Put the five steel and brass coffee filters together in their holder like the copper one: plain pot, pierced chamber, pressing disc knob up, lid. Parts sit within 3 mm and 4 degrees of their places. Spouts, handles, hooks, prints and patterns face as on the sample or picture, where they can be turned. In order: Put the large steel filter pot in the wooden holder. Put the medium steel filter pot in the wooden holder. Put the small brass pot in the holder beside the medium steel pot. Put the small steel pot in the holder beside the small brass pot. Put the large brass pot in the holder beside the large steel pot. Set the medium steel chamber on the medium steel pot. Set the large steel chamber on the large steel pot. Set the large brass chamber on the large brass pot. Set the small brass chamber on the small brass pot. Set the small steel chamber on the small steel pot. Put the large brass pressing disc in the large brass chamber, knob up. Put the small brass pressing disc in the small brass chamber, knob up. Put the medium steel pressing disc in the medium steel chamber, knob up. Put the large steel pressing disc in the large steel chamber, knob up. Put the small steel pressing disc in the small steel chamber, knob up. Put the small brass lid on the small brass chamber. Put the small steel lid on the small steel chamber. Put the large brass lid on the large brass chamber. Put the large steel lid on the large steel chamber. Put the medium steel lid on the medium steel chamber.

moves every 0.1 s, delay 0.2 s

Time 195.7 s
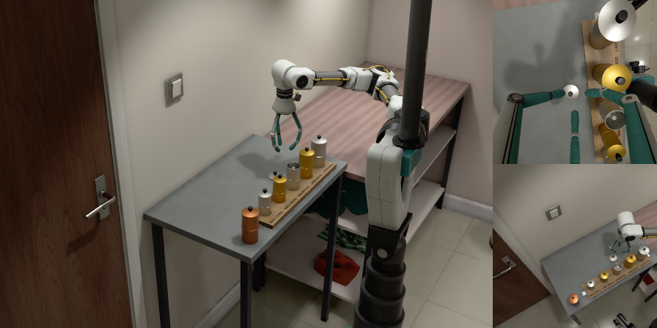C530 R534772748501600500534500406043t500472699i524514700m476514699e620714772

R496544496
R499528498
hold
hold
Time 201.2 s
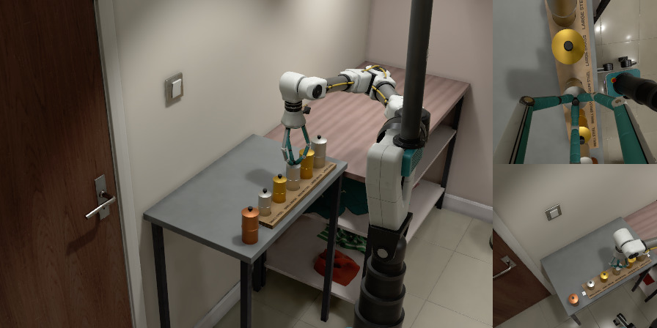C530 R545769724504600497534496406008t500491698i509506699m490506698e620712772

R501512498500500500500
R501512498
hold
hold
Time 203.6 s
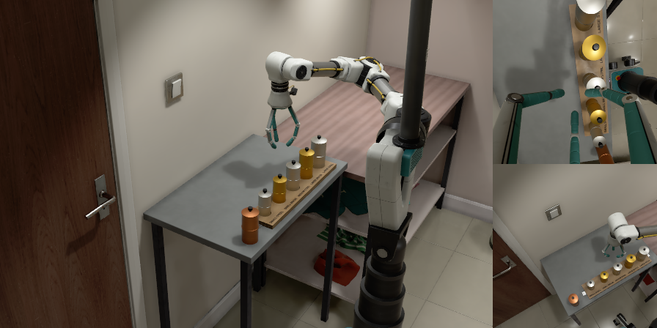C530 R533754732503600497534496406044t500471699i524514699m475514699e612703771

hold
hold
hold
hold
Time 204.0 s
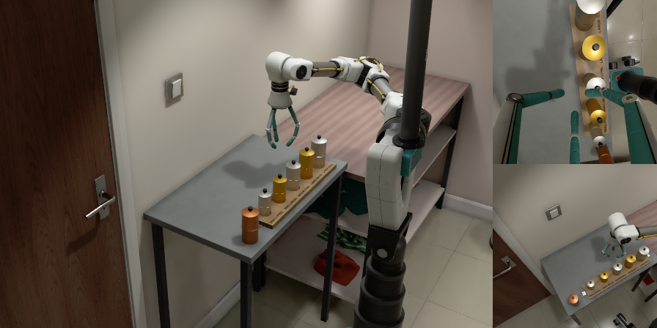C530 R533754732503600497534496406044t500471699i524514699m475514699e612703771

done
